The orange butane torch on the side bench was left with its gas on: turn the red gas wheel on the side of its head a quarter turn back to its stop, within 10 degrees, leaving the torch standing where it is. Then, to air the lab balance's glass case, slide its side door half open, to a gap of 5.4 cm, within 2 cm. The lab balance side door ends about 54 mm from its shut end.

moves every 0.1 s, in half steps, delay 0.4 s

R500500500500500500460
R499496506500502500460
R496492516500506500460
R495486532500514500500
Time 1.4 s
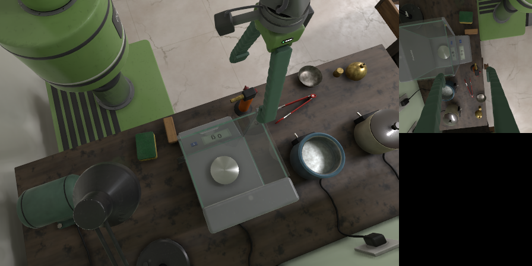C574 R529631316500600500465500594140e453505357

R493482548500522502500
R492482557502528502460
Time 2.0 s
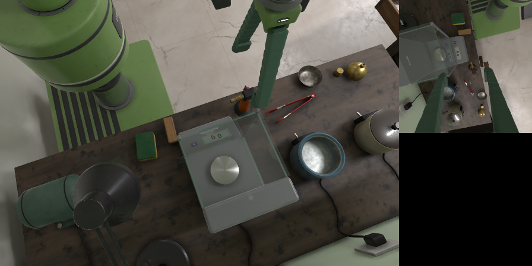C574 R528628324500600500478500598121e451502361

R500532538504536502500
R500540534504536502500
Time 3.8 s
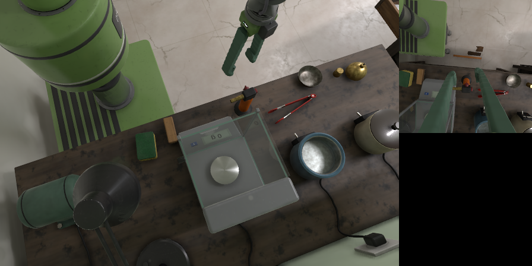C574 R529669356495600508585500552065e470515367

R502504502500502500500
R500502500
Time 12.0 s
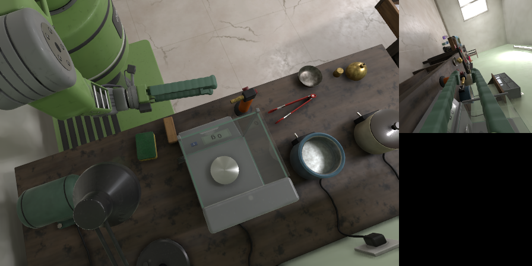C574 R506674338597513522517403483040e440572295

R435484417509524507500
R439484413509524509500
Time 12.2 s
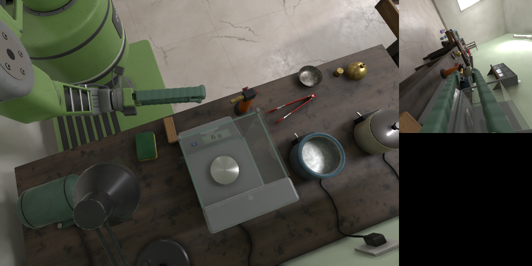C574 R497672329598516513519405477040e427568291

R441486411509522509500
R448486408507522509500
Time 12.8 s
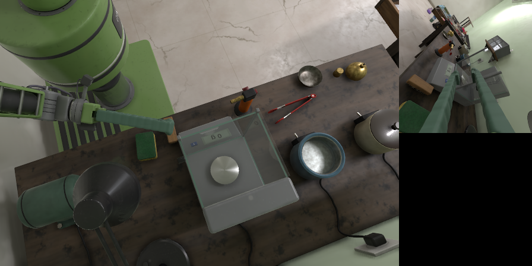C574 R476666301596525489519410461040e398552290

R493496467502508502500
R498498484
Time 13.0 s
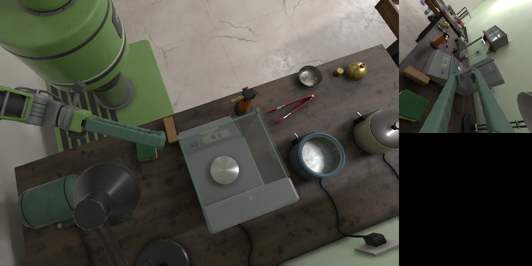C574 R471665290594529481518412457040e393546292

R499500494
hold
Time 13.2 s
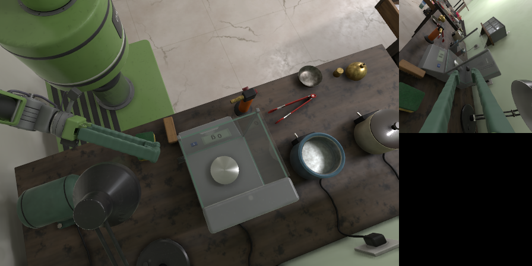C574 R468664283592531477518413454040e392542294

hold
hold
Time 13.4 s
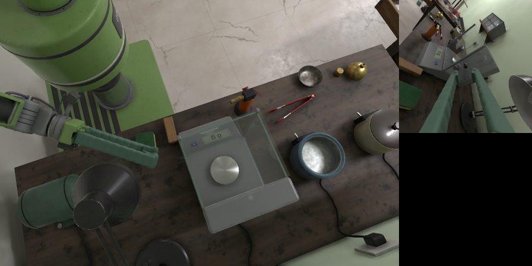C574 R468663280591532475517413453040e392541295

R510502499
R520504498
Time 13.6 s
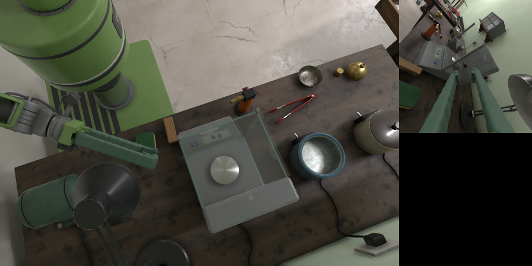C574 R468663279591532475517413453040e392541295

R537510496
R549512495
R551514493
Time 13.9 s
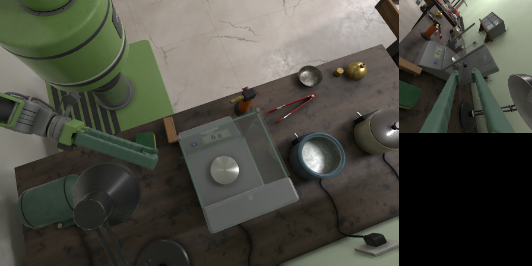C574 R468663279591532475517413453040e392541295

R545512493500502502490
R535510494
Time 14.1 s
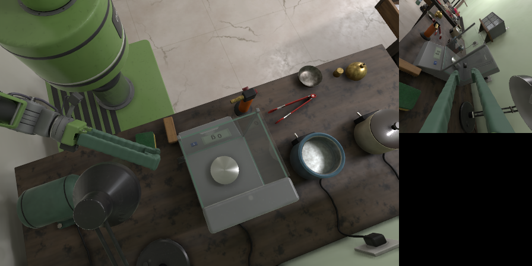C574 R470664279591532475517413453040e394541295

R527508495500500500500
R517506496
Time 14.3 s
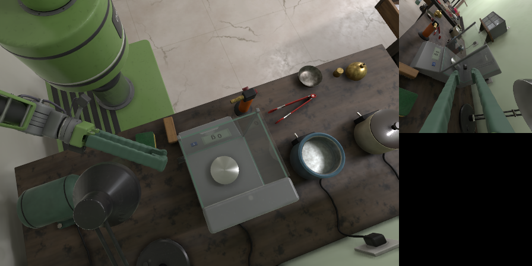C574 R475665278591532475517413453040e400543294

R510504497
hold
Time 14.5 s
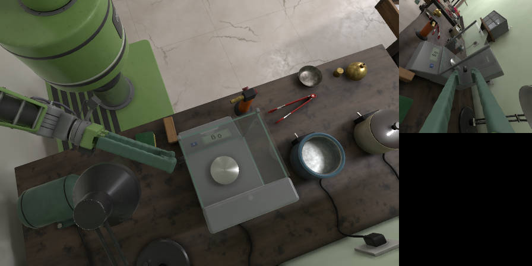C574 R480667278591532474517413453040e405544294

hold
R498500500500500500477
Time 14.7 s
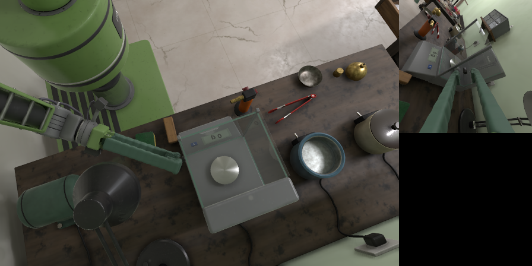C574 R484667277591532474518413453034e409544294

hold
hold
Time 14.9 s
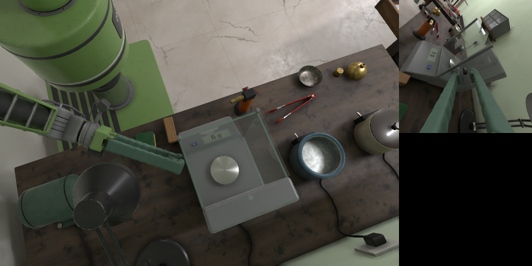C574 R485668277591532475517413453030e410545294

hold
hold
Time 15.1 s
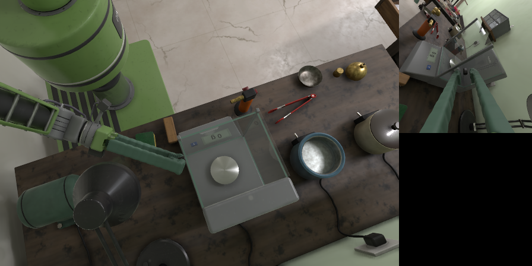C574 R485668277591532475517413453030e410545294

hold
hold
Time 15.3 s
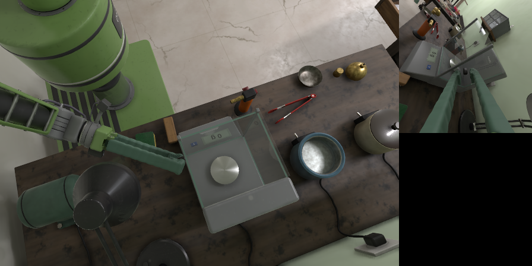C574 R485668277591532475517413453030e410545294

hold
hold
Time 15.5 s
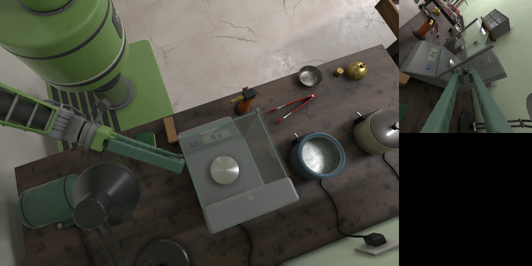C574 R485668277591532475517413453017e410545294

hold
hold
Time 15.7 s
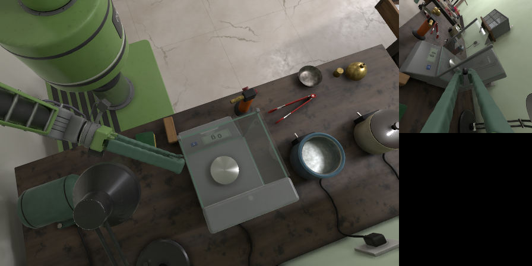C574 R485668276591532475517413453015e410545294

hold
R502502496
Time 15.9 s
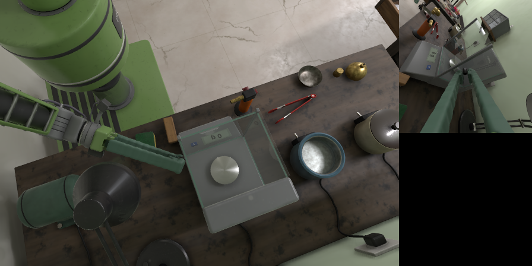C574 R485668276591532475517414453014e410545294

R505502488
R509502477
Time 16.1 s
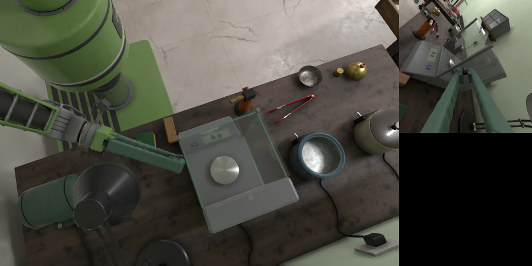C574 R485668276591532475517414453014e410545294

R511502471
R514502467
R514502463
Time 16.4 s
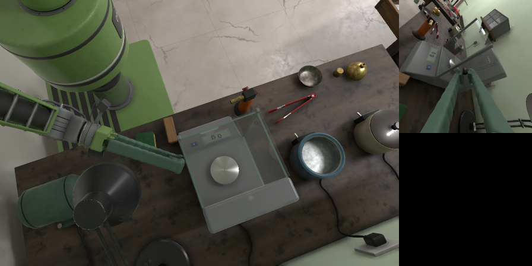C574 R485668276591532475517414453014e410545294

R514502463
R512502467
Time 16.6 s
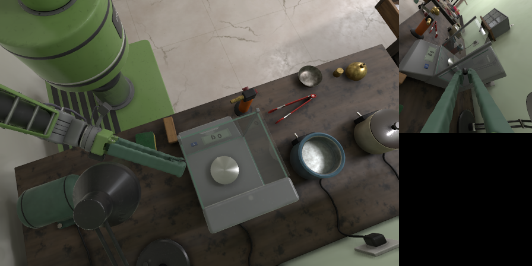C574 R486668274591532475517414453014e410545294

R509502477
R506502483498502500520
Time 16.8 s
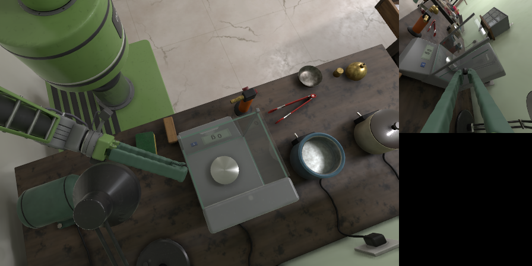C574 R487668270591532475517414453014e411545294

hold
hold
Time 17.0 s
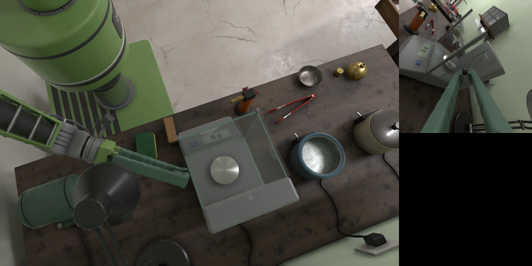C574 R489668266591532475517414453014e412545294

hold
hold
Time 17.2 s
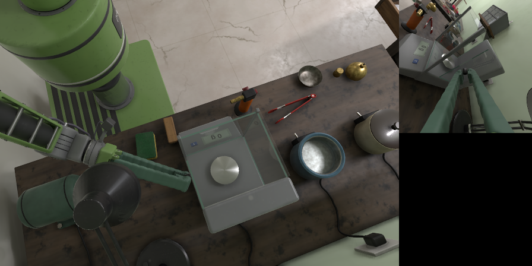C574 R489668264591532475517414453014e412545294

R502498500500500500500
hold
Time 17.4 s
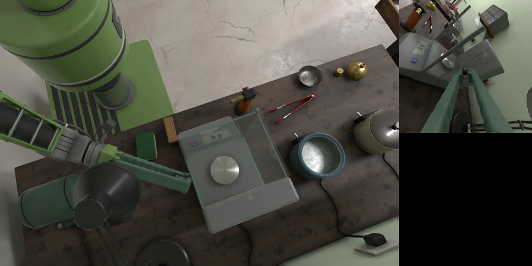C574 R490668264591532475517413453014e412546294

R500500500
hold
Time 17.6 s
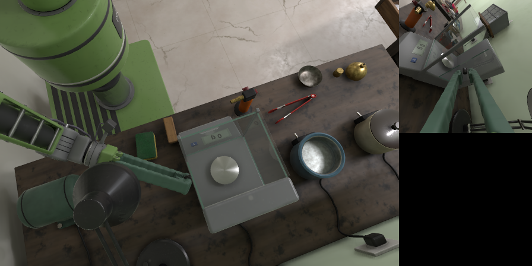C574 R490668263591532474517413453025e412546294

hold
R492498501500500500516
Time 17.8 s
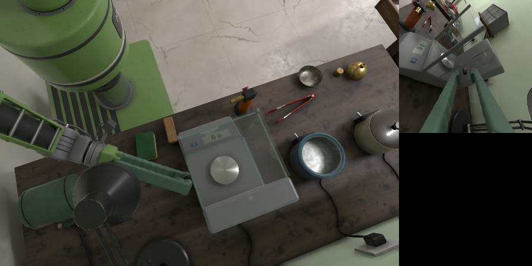C574 R490668263591532474517413453034e413546294

R482496502
R465490508
R452488517
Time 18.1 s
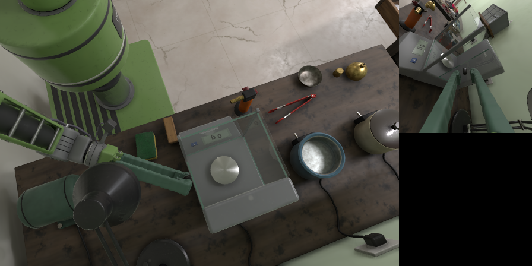C574 R490668263591532474517413453034e413546294

R442486532
R439486548
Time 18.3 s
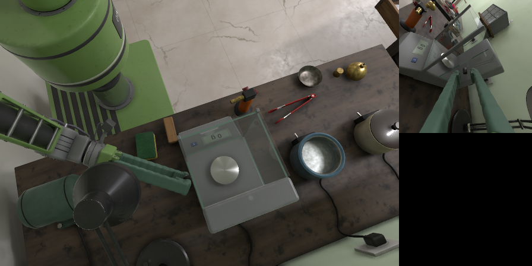C574 R489668264591532474517413453034e412546294

R438486556
R440488554
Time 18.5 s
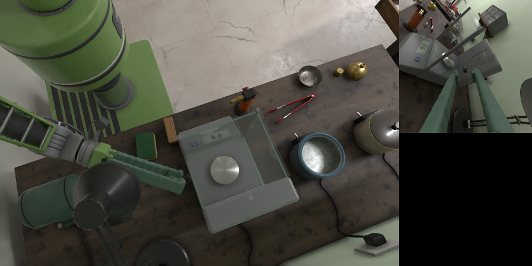C574 R484667265591532474517413453046e409544294

R455492543
R473494527
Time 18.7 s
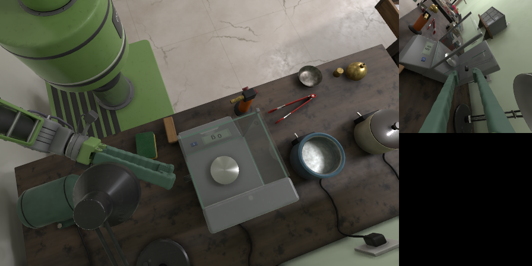C574 R477665269591532474517413453050e403543294

R489498513
hold
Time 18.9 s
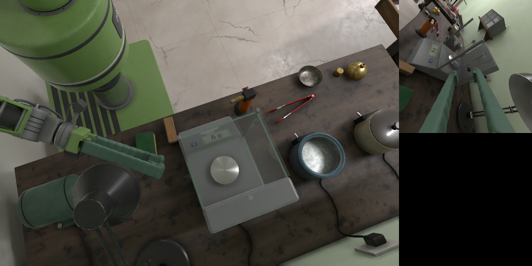C574 R470663275591532474517413453050e397541295

hold
hold
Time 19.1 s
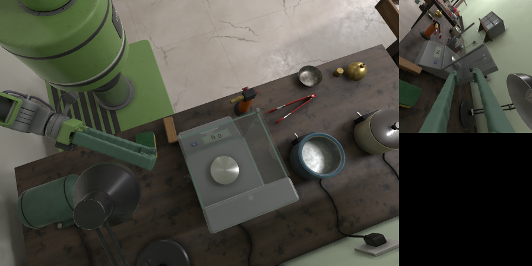C574 R466663280591532474517413453050e391540295

hold
hold
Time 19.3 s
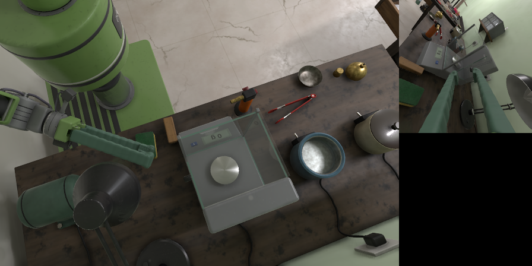C574 R465662281591532474517413453050e389540296

R500500500
hold
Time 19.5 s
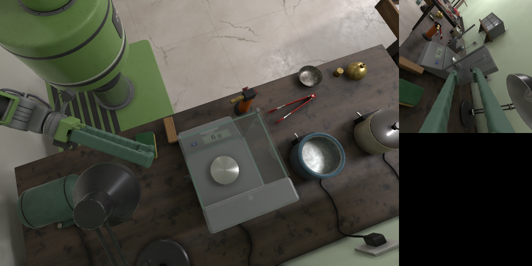C574 R465662281591532474517413453050e389540296

hold
hold
